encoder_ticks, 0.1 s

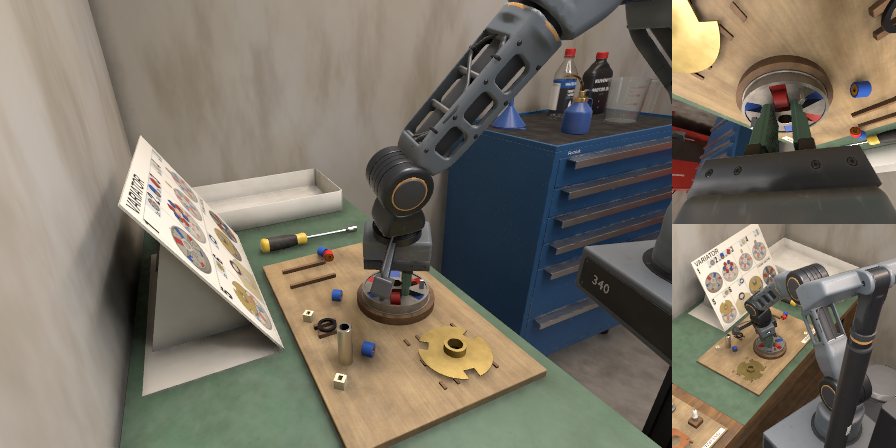R joints 5 36 104 -19 43 -68, 505 -83 60, -5 -22 -97, 97 -23 0, 19. Torso joints 531. Camera 632 417 403, -7 -90 -42, -99 10 -5
2109,2455,3234,1833,2540,1277,19,531

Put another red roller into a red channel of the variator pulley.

2109,2455,3234,1833,2540,1277,29,531
